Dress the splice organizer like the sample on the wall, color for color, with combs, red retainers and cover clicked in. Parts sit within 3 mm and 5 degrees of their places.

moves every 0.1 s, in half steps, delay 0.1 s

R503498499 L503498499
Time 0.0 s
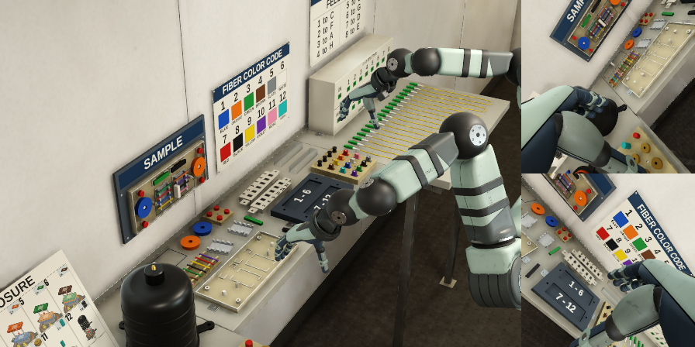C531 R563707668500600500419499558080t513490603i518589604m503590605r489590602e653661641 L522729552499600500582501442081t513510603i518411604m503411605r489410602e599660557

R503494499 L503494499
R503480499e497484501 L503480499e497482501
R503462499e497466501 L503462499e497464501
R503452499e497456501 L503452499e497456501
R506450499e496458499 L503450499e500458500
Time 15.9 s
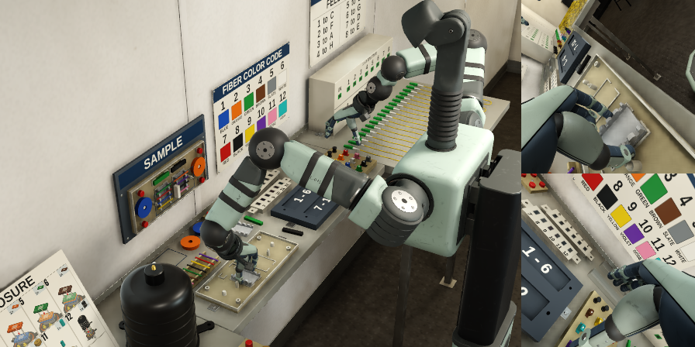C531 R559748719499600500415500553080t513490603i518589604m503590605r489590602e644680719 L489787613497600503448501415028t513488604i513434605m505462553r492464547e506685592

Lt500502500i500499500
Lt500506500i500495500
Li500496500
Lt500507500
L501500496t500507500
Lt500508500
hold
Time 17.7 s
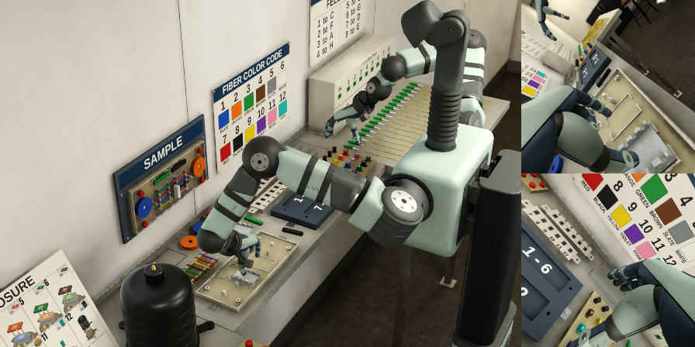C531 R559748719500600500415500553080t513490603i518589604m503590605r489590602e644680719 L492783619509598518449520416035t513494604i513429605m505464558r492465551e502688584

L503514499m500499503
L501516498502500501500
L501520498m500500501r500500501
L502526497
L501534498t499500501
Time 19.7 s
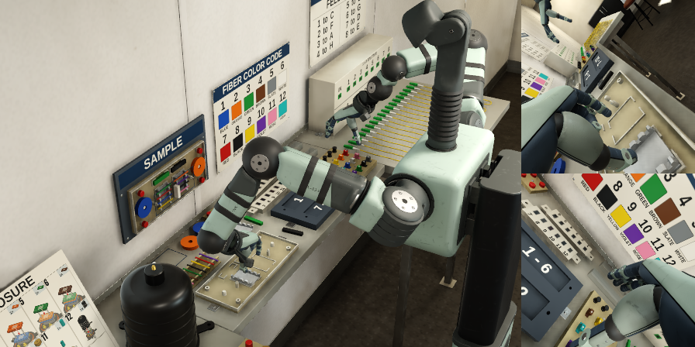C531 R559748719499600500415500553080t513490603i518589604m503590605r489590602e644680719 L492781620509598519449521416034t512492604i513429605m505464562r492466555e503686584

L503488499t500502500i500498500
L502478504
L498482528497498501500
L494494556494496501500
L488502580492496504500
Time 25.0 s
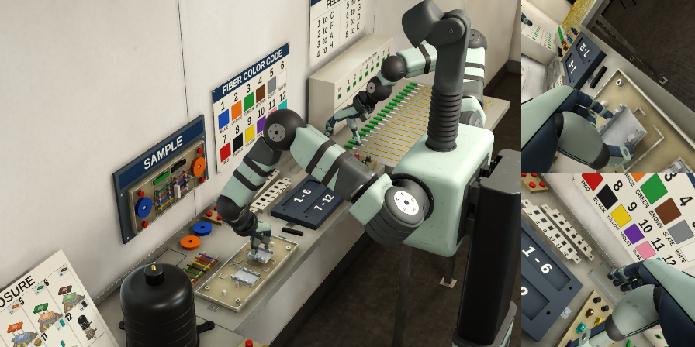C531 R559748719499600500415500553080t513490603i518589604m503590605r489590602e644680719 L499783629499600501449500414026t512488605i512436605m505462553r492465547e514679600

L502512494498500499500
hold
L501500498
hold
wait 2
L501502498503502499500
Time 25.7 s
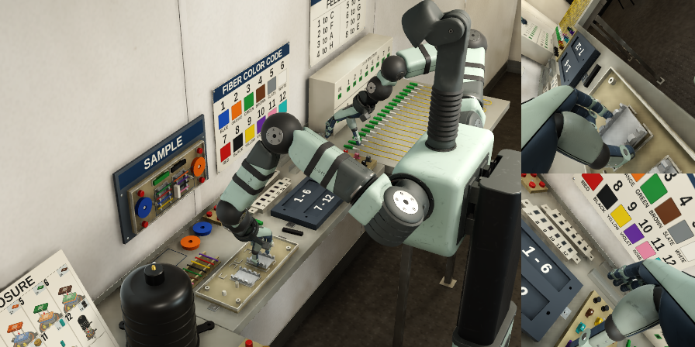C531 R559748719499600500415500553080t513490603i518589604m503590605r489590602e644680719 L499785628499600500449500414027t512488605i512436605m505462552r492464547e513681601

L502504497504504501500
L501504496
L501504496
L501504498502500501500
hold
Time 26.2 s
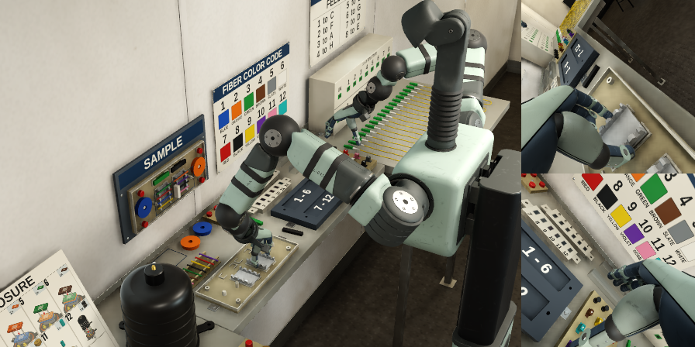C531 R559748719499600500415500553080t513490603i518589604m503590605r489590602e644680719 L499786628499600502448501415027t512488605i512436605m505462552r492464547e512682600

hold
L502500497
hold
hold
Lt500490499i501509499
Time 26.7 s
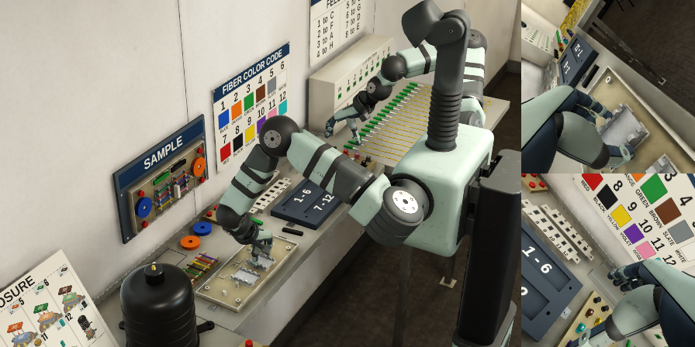C531 R559748719499600500415500553080t513490603i518589604m503590605r489590602e644680719 L499787628498600503448502415027t512488605i512436605m505462552r492464547e512682600

Lt500497500i500503500
Lt500501500i500499500
hold
Lt500501500i500499500
Lt500501500
Lt500503500i500497500
Lt501505500i500493500m500501503r500501503
Lt501503500i501492500m500501505r500501504
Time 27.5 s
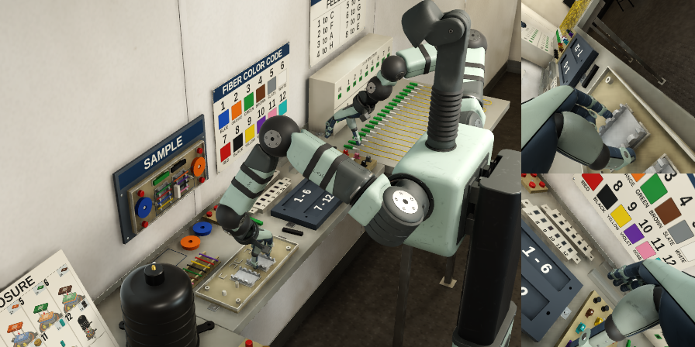C531 R559748719499600500415500553080t513490603i518589604m503590605r489590602e644680719 L499787628498600503448502415032t512492605i512433605m505462553r492465547e512682600

Lt501501500r500500506
L500498500i500493499m500500505r500501505
L502494501i500493499m500500505r500501504
L502486501r500501503
L503478502503500499500i499493500m500501503
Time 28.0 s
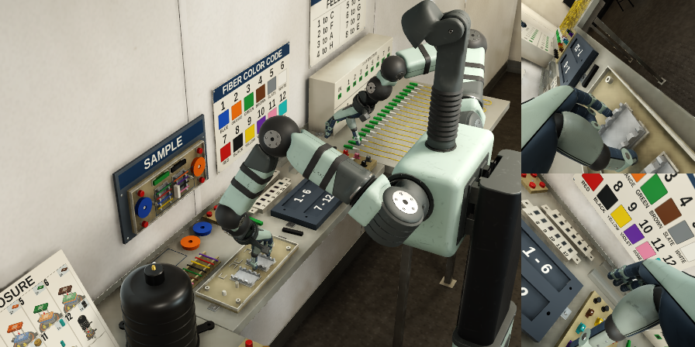C531 R559748719500600500415500553080t513490603i518589604m503590605r489590602e644680719 L499786628498600503448501415034t512493605i513431605m505463561r492466554e512681600

L506474506506500494500i499493500
L511478517514500490500
L513484528522500485500
L511496524520500487500i500503500
L507506514513500492500i500504500
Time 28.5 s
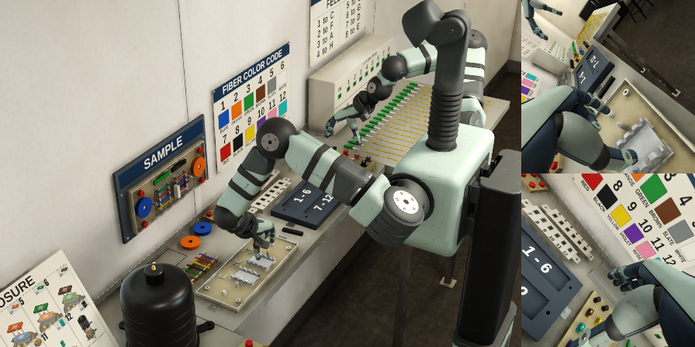C531 R559748719499600500415500553080t513490603i518589604m503590605r489590602e644680719 L501781634508599515449517416037t512493605i513424605m505464562r492466555e509682595

L506512506508500496500i500504500
L503514502504500498500i500502500
L503514499
L501514498i500501500
L502516497
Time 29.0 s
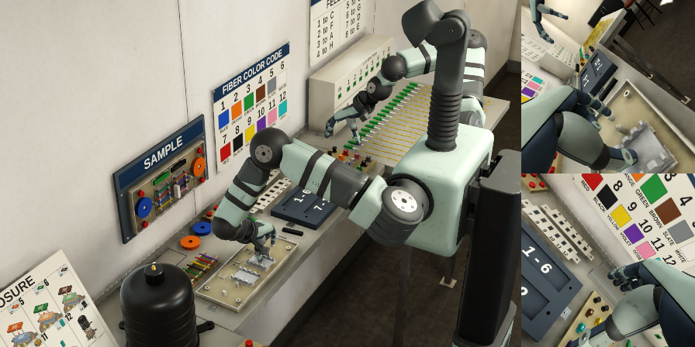C531 R559748719499600500415500553080t513490603i518589604m503590605r489590602e644680719 L502785635510598519449521417035t513493605i513428605m505464562r492466555e507687595

L502524497
L502530497
L499536497
hold
L502534497
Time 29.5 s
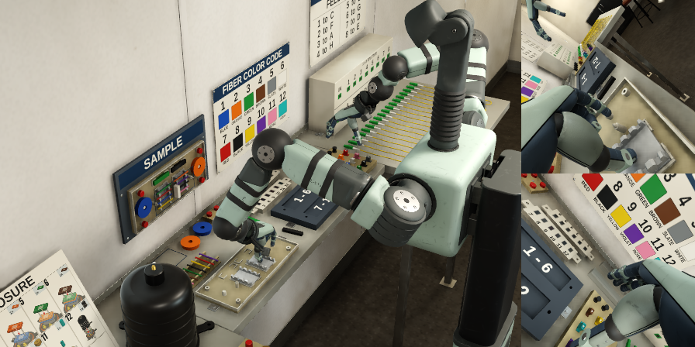C531 R560748719499600500415499553080t513490603i518589604m503590605r489590602e643680719 L502785635508598518449519416033t513491604i513429605m505464562r492466555e507687595

hold
L502530497
L502518497
L502504497t500502501
L504490498t500503501
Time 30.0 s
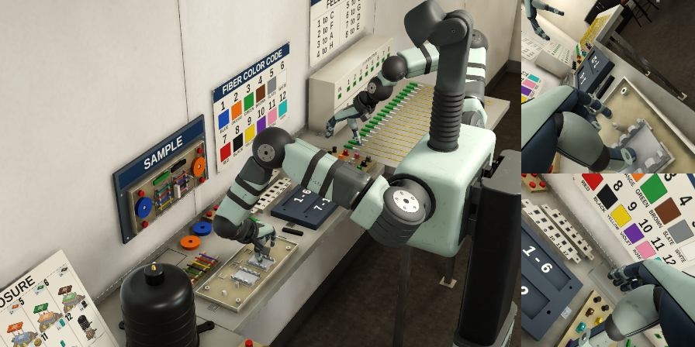C531 R559748719499600500415500553080t513490603i518589604m503590605r489590602e643680719 L501785635508598517449519416033t513491604i513429605m505464562r492466555e507687595

L504478498t500503501
L505476496t500501500
L503482495t500499500
hold
hold
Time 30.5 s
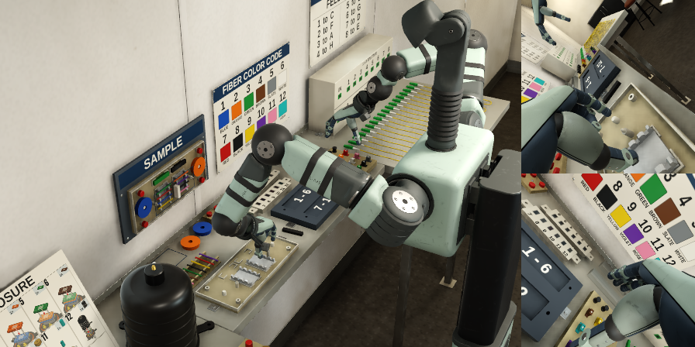C531 R560748719499600500415499553080t513490603i518589604m503590605r489590602e644680719 L502781635510598519449521417035t513493605i513429605m505464562r492466555e508684594

hold
hold
L501488498i500502500
L506478502t500496500i500506500
L517482521497498501500t500493500i500509500
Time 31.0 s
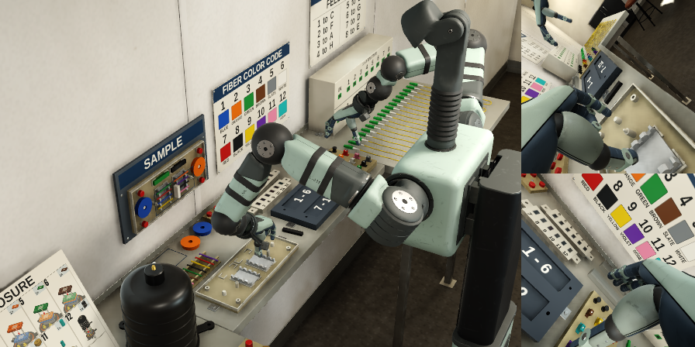C531 R559748719500600500415500553080t513490603i518589604m503590605r489590602e644680719 L502779635510598519449521417033t513492605i513431605m505464562r492466555e509682594

L531494544496496502500t500490500i500511500
L541502565492492504500t500489500i500511500
L547504574489490505500t500490500i500505500
L550506576488490507500t500496500i500504500
L550508574488490507500t500496500e544490546
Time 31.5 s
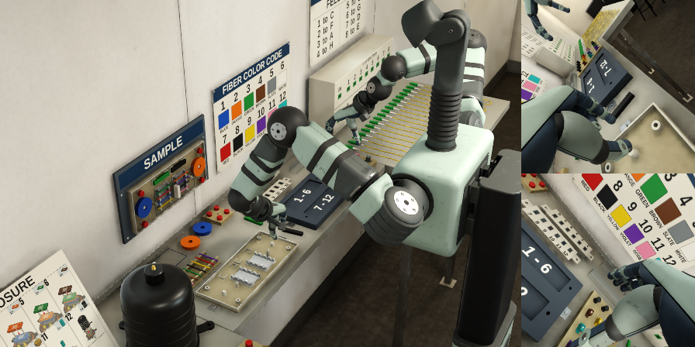C531 R559748719500600500415500553080t513490603i518589604m503590605r489590602e644680719 L513779652505599512454513412014t513479605i513443605m506464562r492466555e520678607

L544514565491490506500t500497499i500505499e523496523
L533518551495492504500t500498500i500501500e505508511
L519520529496496502500t500496499i500504499e495514504
L508520513499498502500t499500500i500499500e491516503
L503514502e492514502
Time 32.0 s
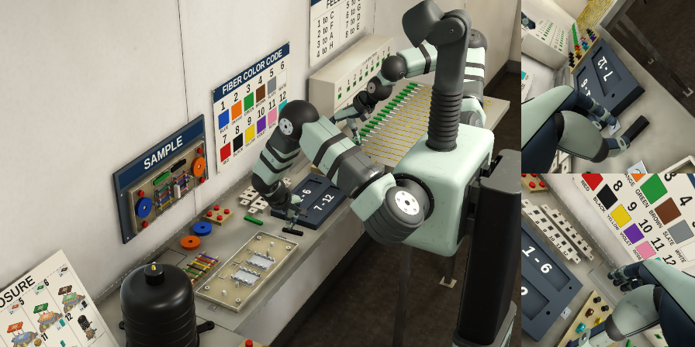C531 R559748719500600500415500553080t513490603i518589604m503590605r489590602e644679719 L520784665502600506460506409008t513476604i513446605m506464562r492466555e522679611

L502508497t500501500i500498501
hold
hold
hold
hold
L501506498
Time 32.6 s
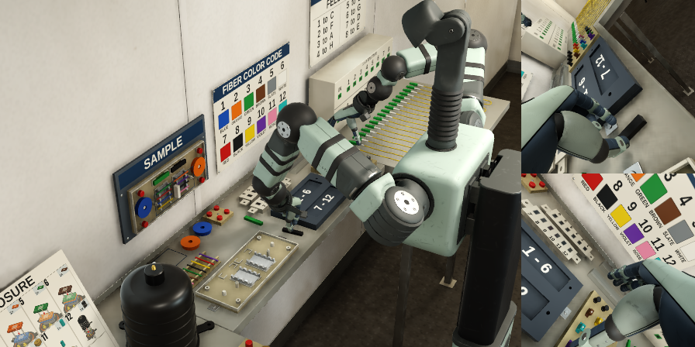C531 R559748719499600500415500553080t513490603i518589604m503590605r489590602e644680719 L520785664501600506460506409010t513477604i513444606m506464562r492466555e521680611

L501514498
L501516498
L501514498
L499508497
L499506497
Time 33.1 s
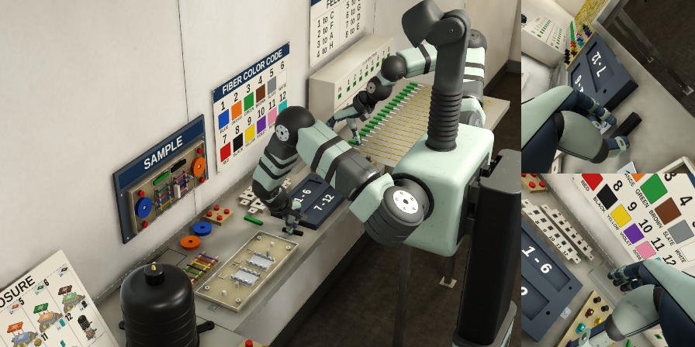C531 R559748719499600500415500553080t513490603i518589604m503590605r489590602e644680719 L520789665502600506460506409010t513477604i513444606m506464562r492466555e520683612

hold
hold
hold
Lt500499501i500503500
Lt499496501i500506500
L502502497t499495500
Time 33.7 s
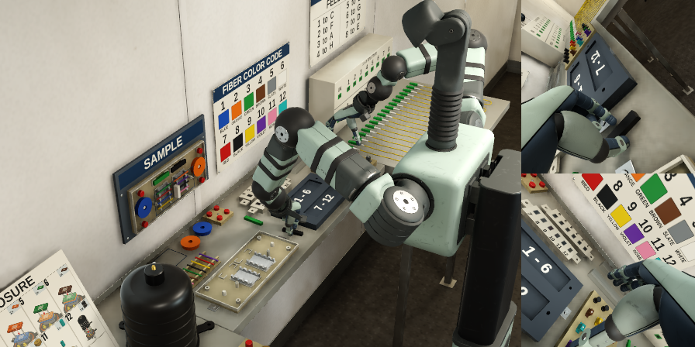C531 R559748719499600500415500553080t513490603i518589604m503590605r489590602e644680719 L520789665501600506460506409009t513476605i513446606m506464562r492466555e520683612

Lt499494500i500507500
Lt500493500i501506500
Lt500494500i501507500
Lt500496498i501505498
Lt500492497i501508497m500500499r500500499
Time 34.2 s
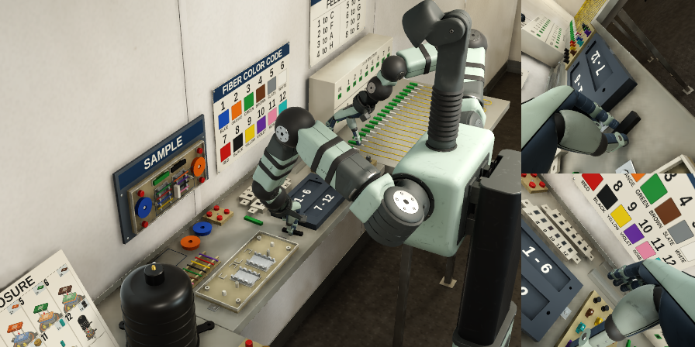C531 R559748719499600500415500553080t513490603i518589604m503590605r489590602e644680719 L520789665501600506460506409003t513473606i513452607m506464562r492466555e520683612

Lt501488495i502511495m500500497r500500497
L501498498
L502492497500498500500t501487496m500500497
L497474493502488501500m500500497r500500498
L488458485503476502500r500500498
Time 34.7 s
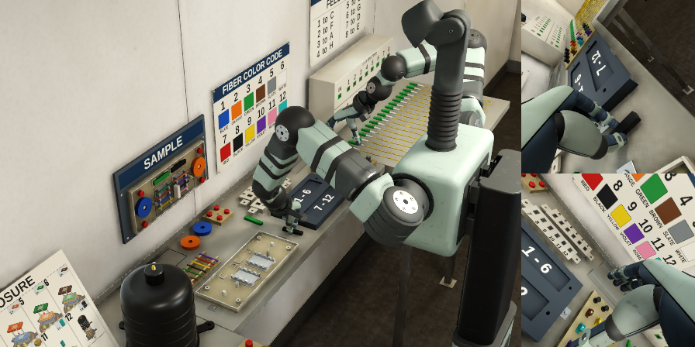C531 R559748719500600500415500553080t513490603i518589604m503590605r489590602e644680719 L520787664501600506463506407002t512472604i514452606m506464558r492466552e521680611

L469456467507454504500
L451466451507436507500i502511496m500500497r500500498
L444480444507426507500
L444490446507424507500
L447496450509426508500t502489497m500500498r500499498
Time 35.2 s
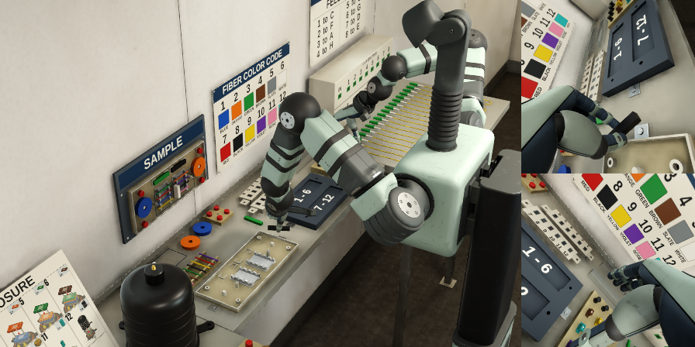C531 R559748719499600500415500553080t513490603i518589604m503590605r489590602e644680719 L507779653491599510519512403002t512472604i514452606m506464555r492466549e523669604

L448498451509426508500
L447502450507426507500
L445504449507428507500m500499499r500499499
L447506450507434507500e500522522
L452510456506446506500e471530500
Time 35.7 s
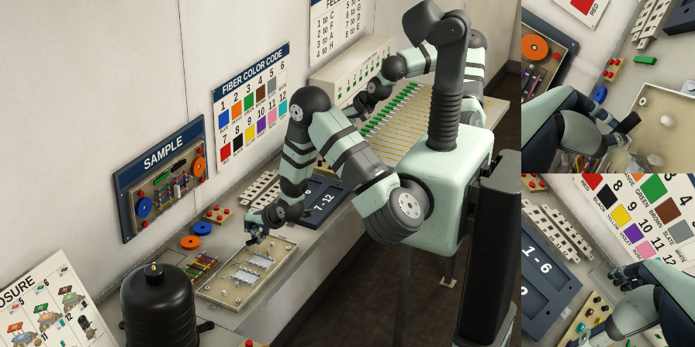C531 R560748719499600500415500553080t513490603i518589604m503590605r489590602e644680719 L492780640479597508574521436002t513472605i514452606m506463553r492465547e528670609

L463516469504462505500e464536496
L479522481503478502500e478532505
L492516490502490501500e490524508
L501508496499496502500
hold
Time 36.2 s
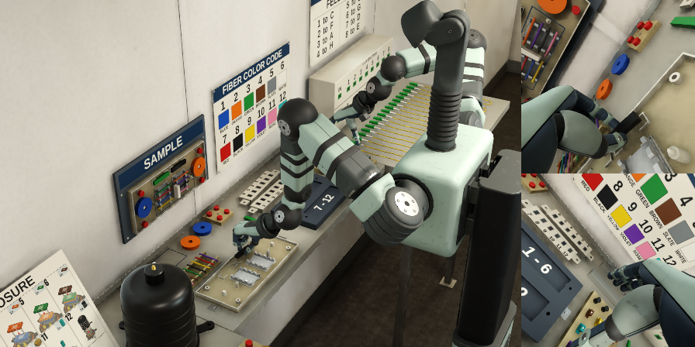C531 R559748719499600500415500553080t513490603i518589604m503590605r489590602e644680719 L487784636476597506584524452002t513472605i514452606m506463553r492464547e523676609

hold
Lt503488496i501511496r500499500
hold
L499500497
L498500496501500496500
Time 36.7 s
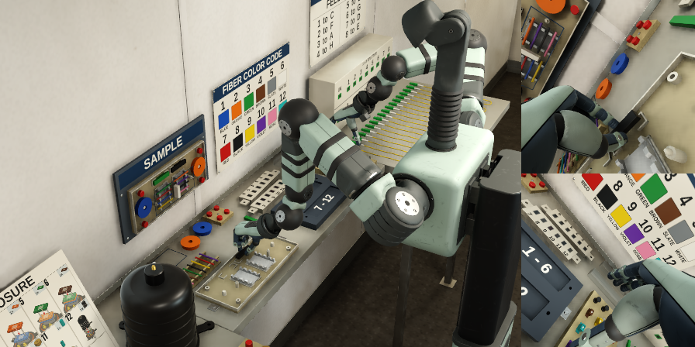C531 R559748719500600500415500553080t513490603i518589604m503590605r489590602e644680719 L487784636475597505584524452002t514472604i514452606m506463553r492464547e523677610

L495500497501500491500
L497504498
L501508498502500497500
L504506501
L503502502
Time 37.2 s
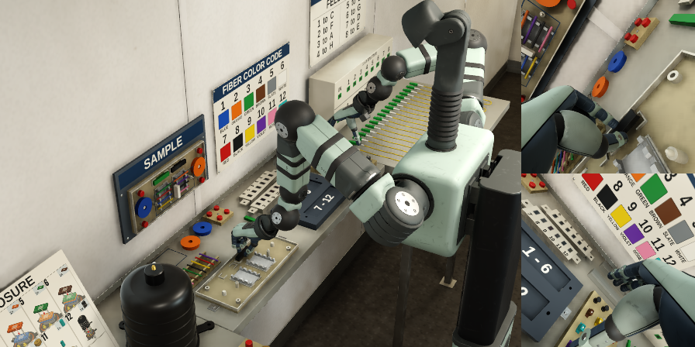C531 R559748719500600500415500553080t513490603i518589604m503590605r489590602e644680719 L486786636480598506586521453002t514472604i514452606m506463553r492464547e520677607

L503502499508502496500
L502502494515504491500
L499502490
L501500491503500495500t501489497
L502500497493500488500
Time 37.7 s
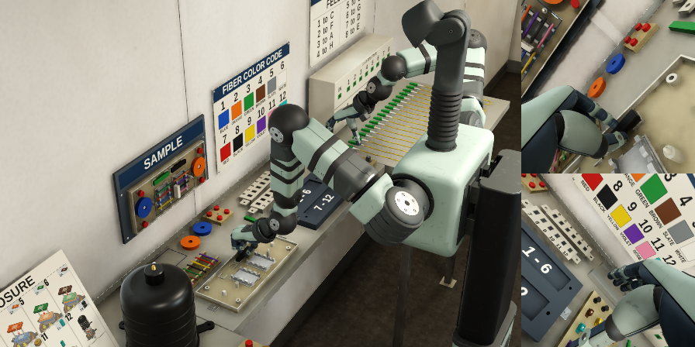C531 R559748719500600500415500553080t513490603i518589604m503590605r489590602e644680719 L486786635485598513586520453002t514472604i514452606m506463553r492464547e517676602

L498502499487500480500
L496502499487500480500
L496500499491500485500
hold
hold
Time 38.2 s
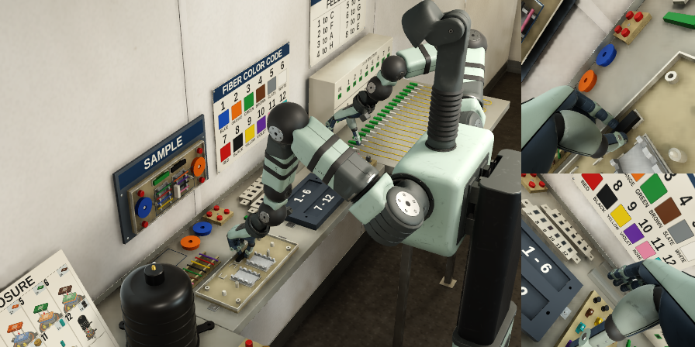C531 R559748719499600500415500553080t513490603i518589604m503590605r489590602e644680719 L486787636499600504587503451002t513472605i514452606m506463553r492464547e516674599

hold
hold
Lt499504500i499498500
Lt500504500
hold
Lt501503499i500498500
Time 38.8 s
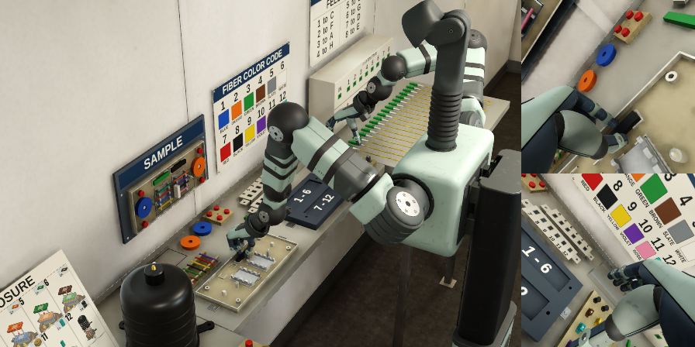C531 R559748719499600500415500553080t513490603i518589604m503590605r489590602e644680719 L486787636499600504587503451006t513475605i513451606m506463553r492464547e516674599

Lt499504500i500498500
Lt499503500
Li501497500
Li501496501
hold
Li500497501
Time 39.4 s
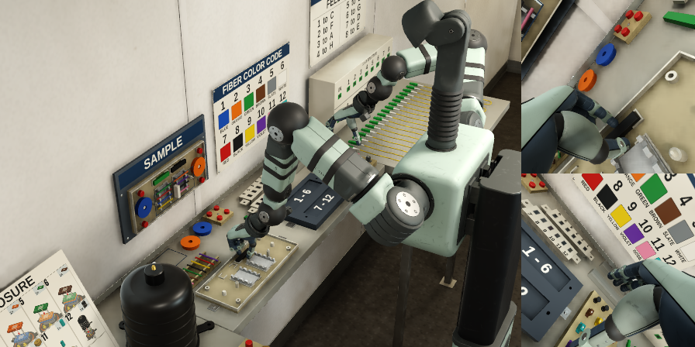C531 R559748719499600500415500553080t513490603i518589604m503590605r489590602e644680719 L486787636499600504587503451010t512478605i514449606m506463553r492464547e516674599

Li499497501
hold
L498496499t500498500i498496500m500501507r500502506
L498484499500502500500i498494499
L501470503500508500500t500499500i498493499r500501506
L506468521500526500500r500501504
L510472543502546501500i500499500m500500502
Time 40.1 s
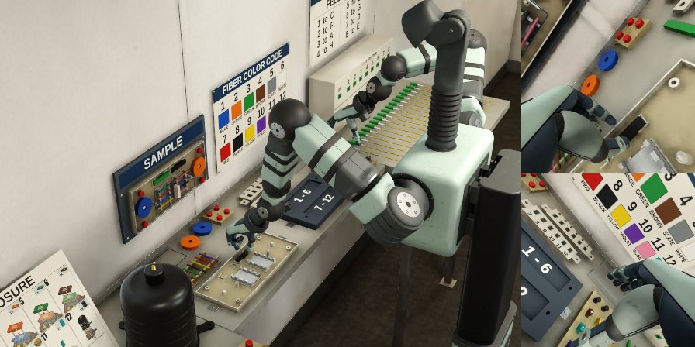C531 R559748719499600500415500553080t513490603i518589604m503590605r489590602e644680719 L486782638499600504583503444011t512477605i512444605m506464560r492466554e518670597

L510482557502562501500
L510490564502572501500
L510496564502578501500m499500502
L509496563502578501500
L511498560503578502500
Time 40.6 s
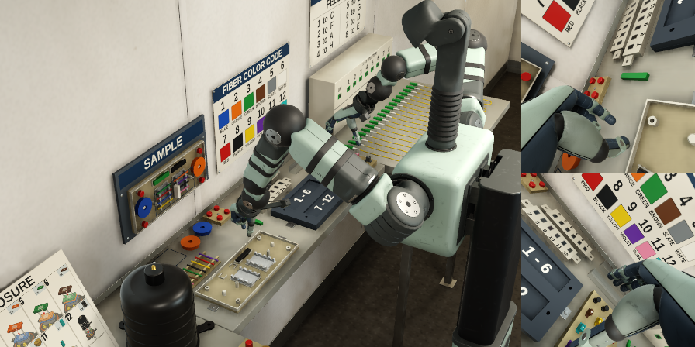C531 R559748719500600500415500553080t513490603i518589604m503590605r489590602e644680719 L489779656500600505531505405011t512477605i513444605m505464562r492466555e513674595

L511500560503578502500
L511502563502578501500
L513504564502576501500
L511508560502566501500
L509512552502554501500
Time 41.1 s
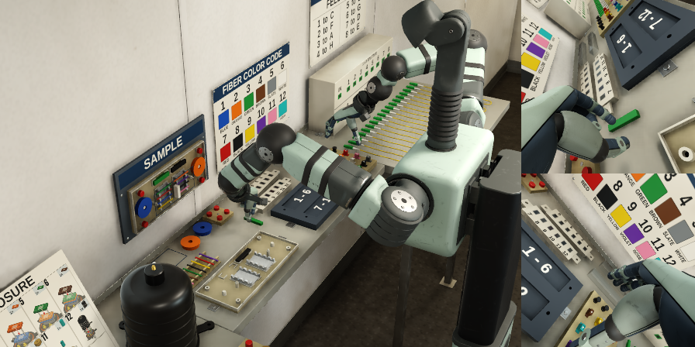C531 R559748719499600500415500553080t513490603i518589604m503590605r489590602e644680719 L492781673502600505462506408011t512477605i513444605m505464562r492466555e510692603

L508518534502538501500
L503520517502524501500
L501514506502512501500
L501508498
hold
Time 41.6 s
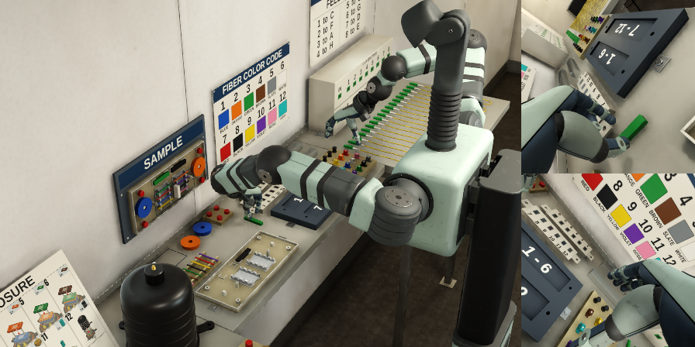C531 R559748719499600500415500553080t513490603i518589604m503590605r489590602e644680719 L492785679502600505443506418011t512477605i513444605m505464562r492466555e510705607

hold
hold
L501506496
L501514496500498500500
L501516496
L502512497
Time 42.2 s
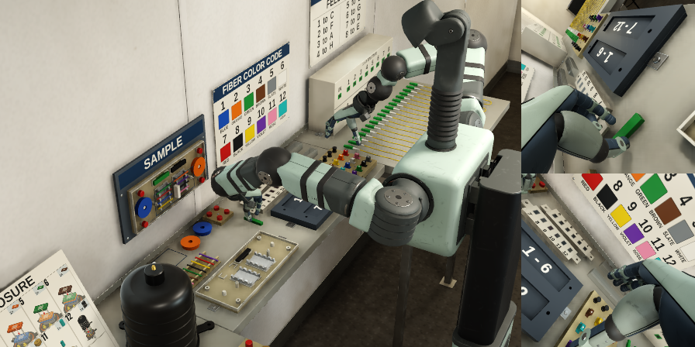C531 R559748719499600500415500553080t513490603i518589604m503590605r489590602e644680719 L492787678502600505444506417011t512477605i513444605m505464562r492466555e510707607

L502508497
L502504497
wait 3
Lt500496500i500502500
Lt500495500i500504500
hold
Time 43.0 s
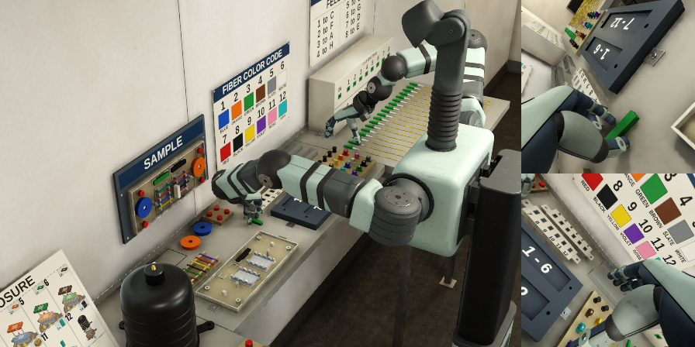C531 R559748719499600500415500553080t513490603i518589604m503590605r489590602e644680719 L492789678502600505444505417010t512476605i513444605m505464562r492466555e510708608

L501502498t500494500i500504500
Lt500495500i500504500
Lt500495500i500504500
Lt500494499i500504500
Lt500496498i500502499
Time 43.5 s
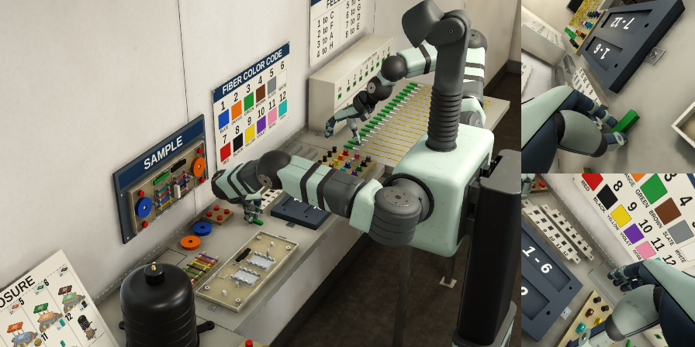C531 R559748719499600500415500553080t513490603i518589604m503590605r489590602e644680719 L492789678502600505444505417002t513471605i513449606m505464563r492466555e510708608

Lt501492497i501506498m500500498r500500499
Lt501489496i502509496m500500497r500500497
L502498497
L502494497t501490497m500500497
L502482494503496499500r500500498
